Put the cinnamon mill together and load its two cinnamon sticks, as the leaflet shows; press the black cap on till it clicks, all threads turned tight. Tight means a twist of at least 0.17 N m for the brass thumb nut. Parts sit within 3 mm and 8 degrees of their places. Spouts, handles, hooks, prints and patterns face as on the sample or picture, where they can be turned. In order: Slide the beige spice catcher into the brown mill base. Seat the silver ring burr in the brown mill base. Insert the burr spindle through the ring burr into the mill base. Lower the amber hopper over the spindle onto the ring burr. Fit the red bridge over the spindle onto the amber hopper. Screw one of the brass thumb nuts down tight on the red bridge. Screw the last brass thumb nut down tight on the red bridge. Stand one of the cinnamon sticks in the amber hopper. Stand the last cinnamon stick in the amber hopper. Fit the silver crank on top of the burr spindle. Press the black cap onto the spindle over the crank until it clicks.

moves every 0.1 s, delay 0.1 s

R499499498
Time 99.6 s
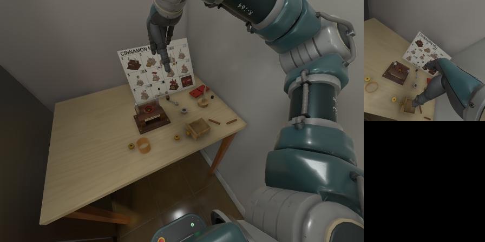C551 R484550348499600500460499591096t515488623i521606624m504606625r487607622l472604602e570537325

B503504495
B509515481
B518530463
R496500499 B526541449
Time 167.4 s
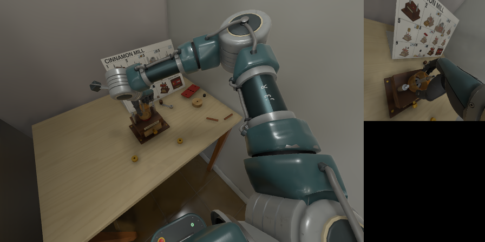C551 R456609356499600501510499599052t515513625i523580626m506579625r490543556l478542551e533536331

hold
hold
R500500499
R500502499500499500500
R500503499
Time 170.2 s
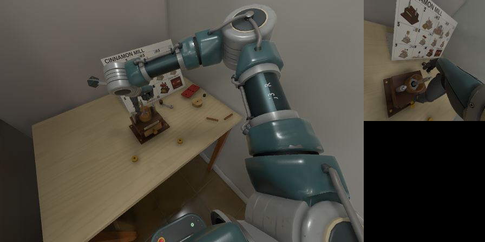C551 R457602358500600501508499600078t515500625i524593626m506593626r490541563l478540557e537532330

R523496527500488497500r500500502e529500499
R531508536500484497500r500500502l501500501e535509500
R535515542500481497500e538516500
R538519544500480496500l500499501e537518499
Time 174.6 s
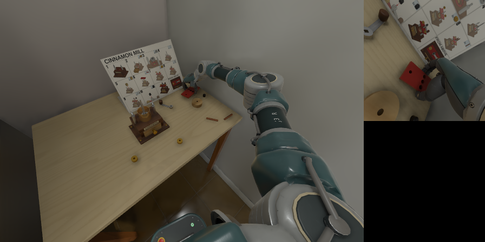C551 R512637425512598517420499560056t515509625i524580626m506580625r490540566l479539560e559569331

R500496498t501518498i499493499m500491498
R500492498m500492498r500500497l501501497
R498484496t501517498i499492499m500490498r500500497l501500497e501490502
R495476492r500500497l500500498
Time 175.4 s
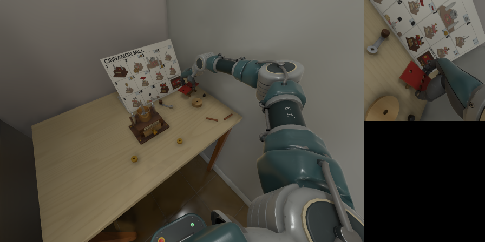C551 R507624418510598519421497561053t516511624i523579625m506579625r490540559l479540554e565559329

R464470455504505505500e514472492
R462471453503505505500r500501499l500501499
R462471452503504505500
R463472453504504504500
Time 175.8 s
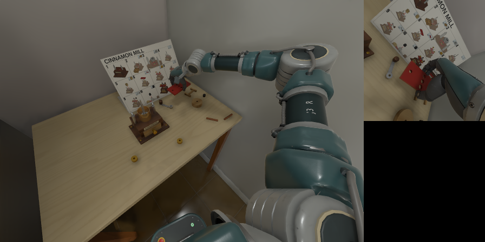C551 R491611399504597525426487565053t515511624i523579625m506579625r490542557l478541552e573547325

R463471454504505504500r499501499l500501499
R462471454504505505500e494490501
R462471453504505505500e489489503
R462471453504505505500e483489505
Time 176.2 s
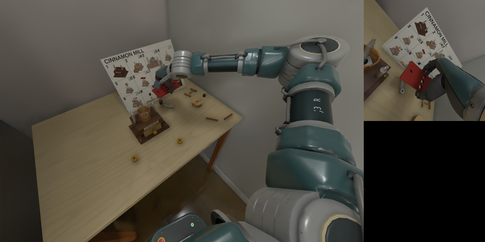C551 R476599380500595531431478569053t515511624i523579625m506579625r490542556l478542551e571543325

R462472454504504504500e479488506
R463473455504504504500e473488507
R467478459504504503500e472489507
R472489465504503503500e473491506
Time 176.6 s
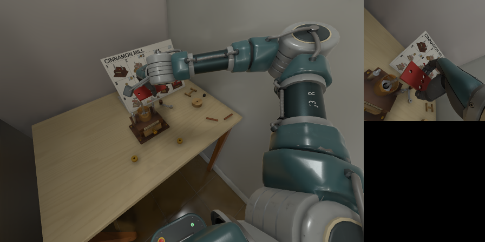C551 R462589363496593536437470572053t515511624i523579625m506579625r490542556l478542551e562538328

R480501475503502502500
R488511484
R495514492500501500500
R498511496
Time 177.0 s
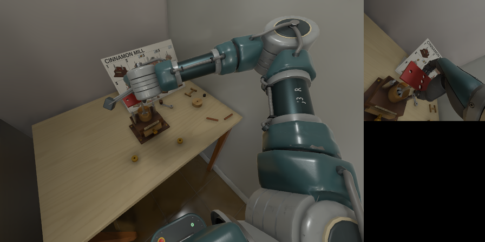C551 R456591356496592539439467572053t515511624i523579625m506579625r490542556l478542551e555538330

R499505497
R499502498
R500501498
R500501499
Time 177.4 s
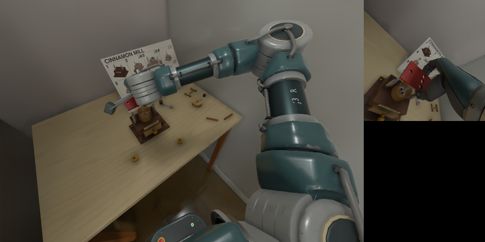C551 R456593356496592539440467572053t515511624i523579625m506579625r490542556l478542551e554539330

hold
hold
hold
Rt499517498i500492500r500501500
hold
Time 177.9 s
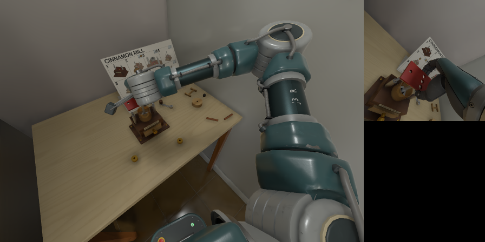C551 R456593356496592539439467572053t515511624i523579625m506579625r490542556l478542551e554539330

R499501498501500500500
R499503498
R499508498501500499500
R499511499
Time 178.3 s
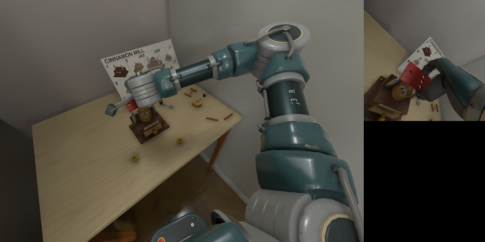C551 R456595356496592539439466572053t514511624i524579626m507579625r490543556l478542551e554540331

R500512498
R501510497
R501508497
R500507498498500498500
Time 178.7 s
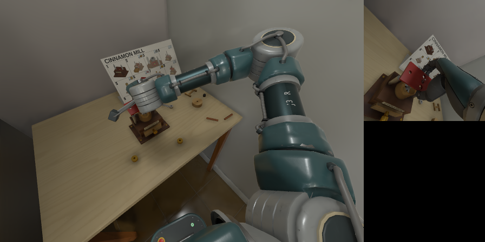C551 R456599355496592540439467572053t514511624i524579626m507579625r490543556l478542551e553542331

R498505500494500495500t502517499i499493499e495494500
R497503502490500492500e491488499
R496500503487500489500
R496499503486500488500
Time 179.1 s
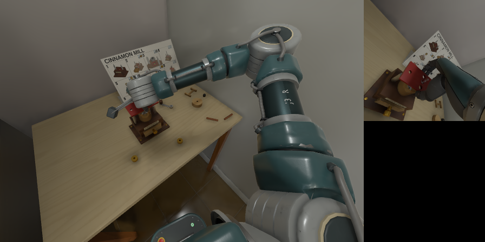C551 R456602356506596528437482575053t515510625i524578626m507578625r490543556l478542551e549539331

R496497502489500491500
R497498500492500494500
R499499499495500497500
R499499499497500498500
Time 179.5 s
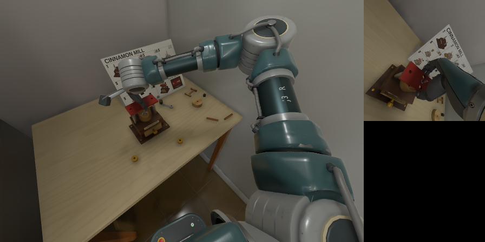C551 R456602356516598516436498576053t515510625i524579626m507578625r490543556l478542551e546537331

hold
hold
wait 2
R500499499
R500499500
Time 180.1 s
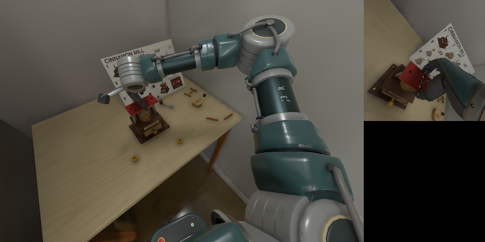C551 R455602356517598514435500576053t515510625i524579626m507578625r490543556l478542551e545537331

R500500500
hold
R500499499
hold
hold
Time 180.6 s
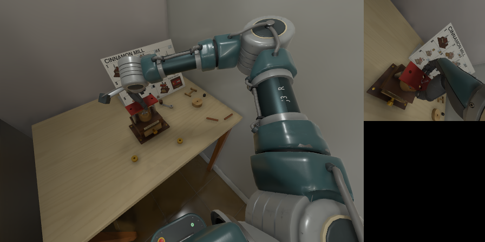C551 R456602357517598514435500576053t515510625i524579626m507578625r490543556l478542551e545537331

R500500498
R500501499
R500503499499500501500t500518498
R499503499
R499502499499500501500
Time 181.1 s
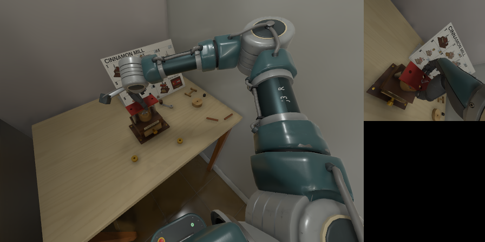C551 R456603357516598514435500576053t515510625i524579626m507578625r490543556l478542551e546538331

R499501499
R500502499
R500503498
R499504498
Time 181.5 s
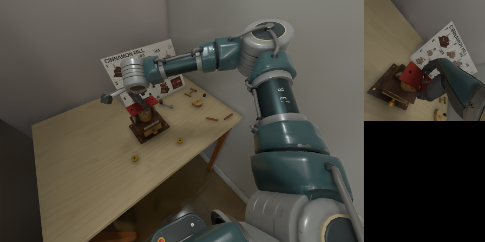C551 R456604357515598513435500576053t515510625i524579626m507578625r490543556l478542551e546539332

R499503498
R499502499
R500502499
hold
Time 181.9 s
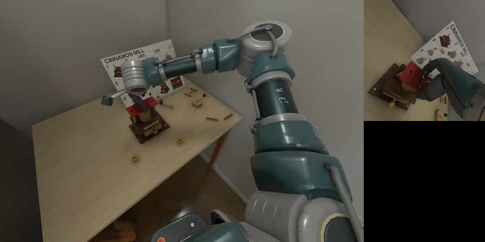C551 R456605357515598513435500576053t515510625i524579626m507578625r490543556l478542551e546540332

hold
R500501499
R500504499
R500508498
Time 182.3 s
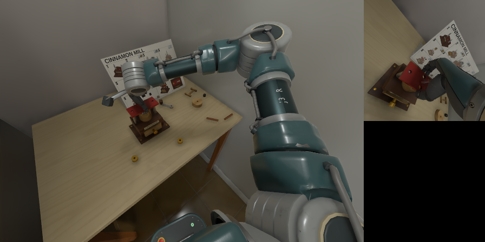C551 R456606357515598513435500576053t515510625i524579626m507578625r490543556l478542551e546540332

R499509498e498503501
R499508498e498502501
R499505499e499503501
Re500503501
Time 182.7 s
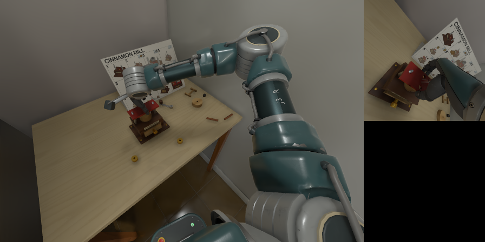C551 R456610357515598513435500576053t515510625i524579626m507578625r490543556l478542551e545542332

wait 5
R499500498
hold
hold
Rt500509500i500497500m500495499
Rt501500500i501500500m500499500
Rt500499500i500501500m500501500
Rt500499500i500502500m500502500
Rt500499500i500502500m500502500
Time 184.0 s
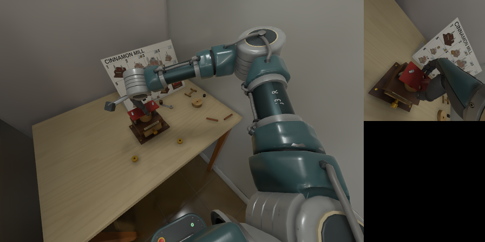C551 R455611357515598513435500576057t515508625i524580626m507580625r490543556l478542551e545542333

Rt500498500i500503500m500503500
Rt500496500i500507500m500507500r500498503l501498502
Rt500498500r500499503l500499503
R500498499r500498507l501498506
R500495499t500501500r500499505l500499504
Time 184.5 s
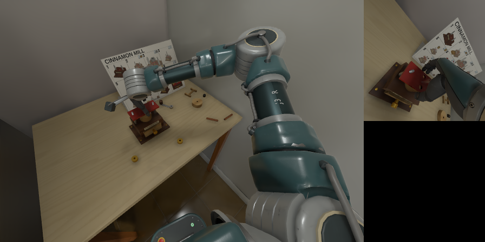C551 R455611357515598513435500576067t515505625i524587626m507587625r490542559l478541553e545542333

R499490498r500500503
R499481498r500500502l500500502
R499474498500500500500r500500502e503486496
R499471494499498501500
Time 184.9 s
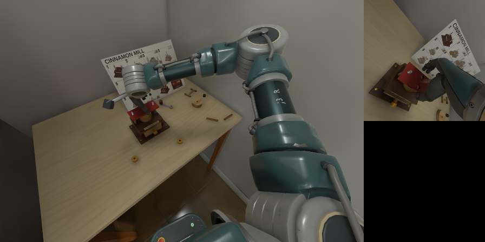C551 R455607357515598513435500576067t515506625i524588626m507587625r490541564l478540557e545541332

R498474487499496501500r500500502l501500501
R497485475498491502500
R495498464498486503500
R494511453496482503500e510508501
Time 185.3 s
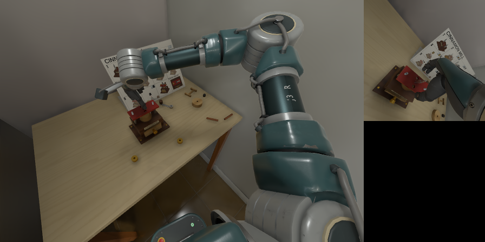C551 R455597350512599512429500570067t515506625i524588626m507587625r490541566l479539559e549536331

R493519447495479503500e509511502
R493523443495478504500e505513502
R493526443495477504500e502516503
R493529448494478503500
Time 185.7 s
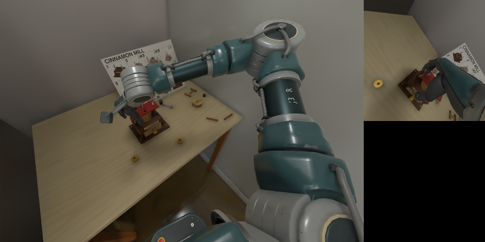C551 R452605329504600509412499547067t515506625i524588626m507587625r490541566l479539559e551541332

R494533455494480502500
R496538467495484501500
R497541478497488501500
R498539488498493501500e495524503
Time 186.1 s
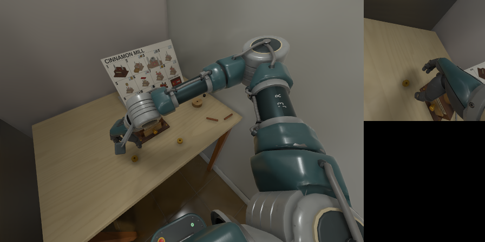C551 R450619313500600502402500522067t515506625i524588626m507587625r490541566l479539559e549551334

R499532495499496501500
R500520498
R500510499
R500504499
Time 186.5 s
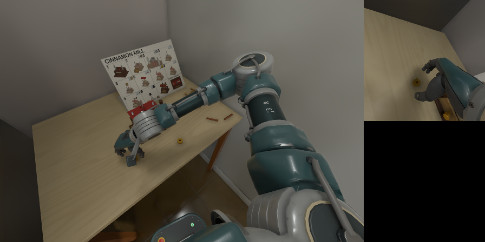C551 R449630311499600501401499517067t515506625i524588626m507587625r490541566l479539559e548557334

R499502499
hold
R499500499
hold
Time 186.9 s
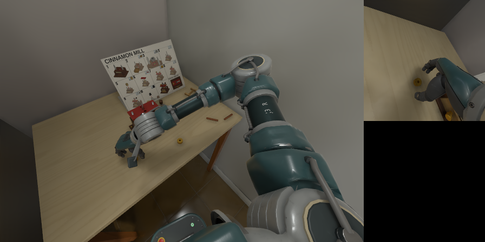C551 R449631311499600501401499517067t515506625i524588626m507587625r490541566l479539559e548558334

hold
R500503499t500503500i500496500m500495500
R500507498
R499513498t500503500i500496500m500495500
R499517498t500503500i500496500m500495500
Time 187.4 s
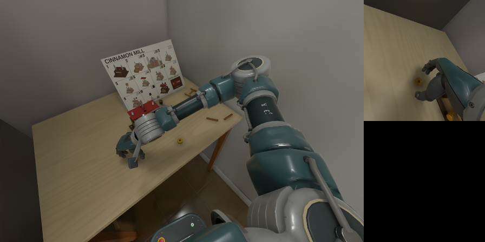C551 R449634311499600501401499517060t515509625i524584626m507582625r490541566l479539559e547560334

R499515499t500503500i500496500m500495500
R500511499t500503500i500495500m500495500
R500505499500500500500t500503500i500495500m500495500
Rt500504500i500494500m500495500
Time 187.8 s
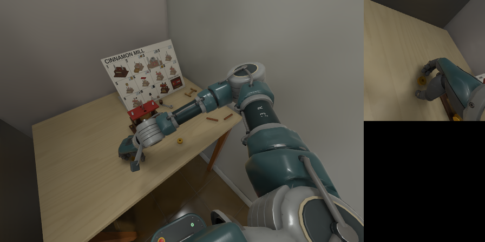C551 R449639311499600501401499517050t515512625i524578626m506576625r490541566l479539559e547564334

Rt500504500i500494500m500495500
Rt500504500i500494500m500495500
Rt500505500i500494500m500495500
Rt500505500i500494500m500495500
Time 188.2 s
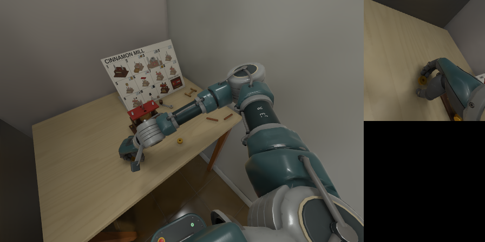C551 R449639311499600501401499517038t515517625i524570626m506569625r490541566l479539559e547564334

Rt500506500i500493500m500495500
Rt500506500i500493500m500495500
Rt500506500i500493500m500494500
Rt500506500i500493500m500494500
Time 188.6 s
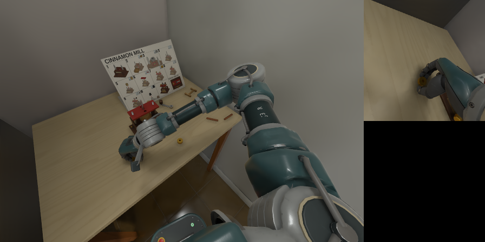C551 R449639311499600501401499517024t515524625i524562626m506563626r490541566l479539559e547564334

Rt500502500i499498500m500494500
Rt500506499i499497499m500498499
Rt501513497i499495498m500497498r500500498l500500499
R499496499t501518495i499492497m499495496r500500497l500500497
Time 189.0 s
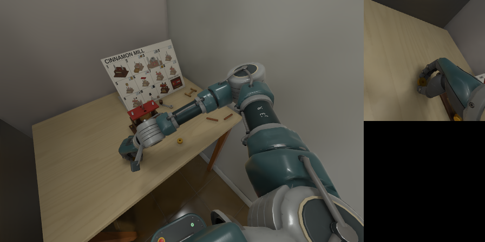C551 R449639311499600501401499517021t515524625i524560626m507561626r490541566l479539559e547564334

R499490499m499493496r500500497
R500479500r500500497l501501498
R501470503500499500500t502515496i498491497r500500497l501501498
R503461511500498500500m500493498r500500497l501501498e509465497
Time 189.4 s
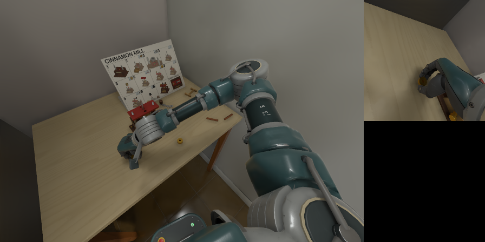C551 R450633311499600501401499517019t514526624i525560626m506561625r490541562l479540556e548561334

R505457520500498500500
R509456531500498499500r500501497l500500498
R512458539500497499500
R513459545500496500500t503515496m500493497r500501497l500500498
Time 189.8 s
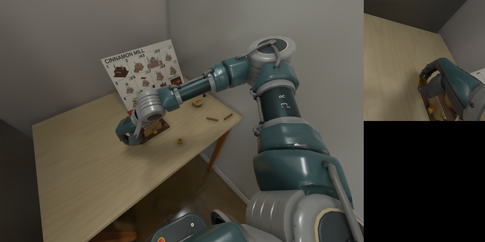C551 R453616321500600501401500514019t515526624i524560626m506561626r490541559l479541553e553547332

R514460547499496500500
R514460548499496499500
R514461548500496499500r499501499l500501499
R513461547500496499500
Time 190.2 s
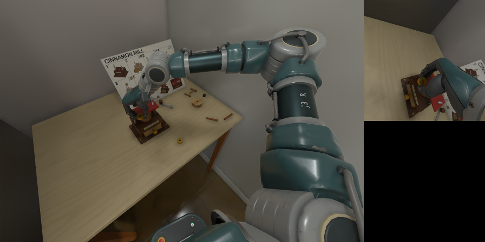C551 R459598344500600500400500508019t515526624i524560626m506561625r490542557l479541551e563542329

R514464546500497500500
R512475541500497500500
R510490533501497499500e495502502
R506510522501497499500e495507503
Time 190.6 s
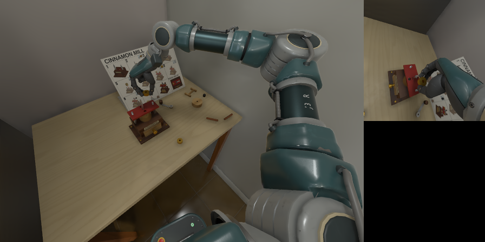C551 R464588361500600500400500503019t515526624i524560626m506561625r489542556l478542551e562543329

R504525513e498512503
R502533505500499500500
R501530500
R499521498
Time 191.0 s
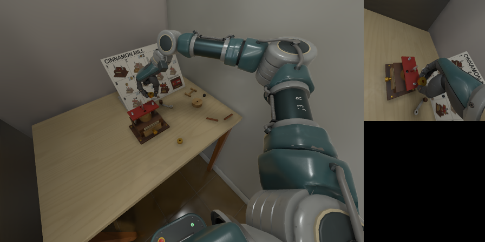C551 R465599365500600500400500502019t515526624i524560626m506561625r489542556l478542551e562548330

R499511497
R499504498
hold
R500501499
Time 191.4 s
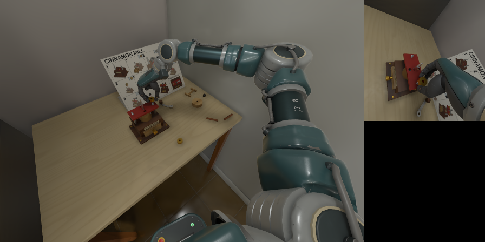C551 R465602365500600500400500502019t515526624i524560626m506561625r489542556l478542551e562549330

hold
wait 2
R499500498
R500501498
R500502498
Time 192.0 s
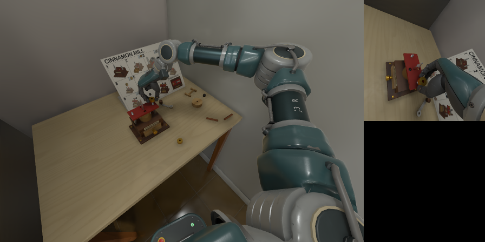C551 R465603365500600500400500502019t515526624i524560626m506561625r489542556l478542551e562550330

R500503499
R499504499
R499504498
hold
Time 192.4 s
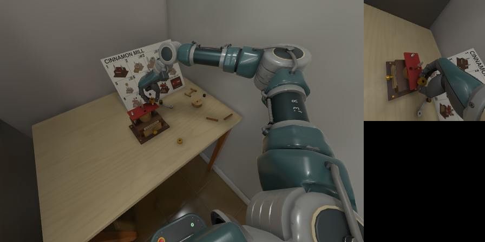C551 R465604365500600500400500502019t515526624i524560626m506561625r489542556l478542551e562550330

hold
R500499499
hold
hold
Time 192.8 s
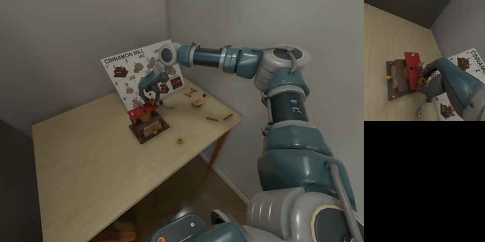C551 R465605364500600500400500502019t515526624i524560626m506561625r489542556l478542551e562551330

hold
R499501499
R499503499500503500500
R499504499500513500500e503492498
R500503499500523500500
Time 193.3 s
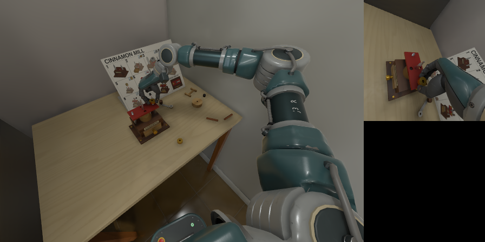C551 R465606365500600500400500503019t515526624i524560626m506561625r489542556l478542551e562551330

R500501499500531500500
R500501499500534500500
R500501499500535500500
R500501499500534500500
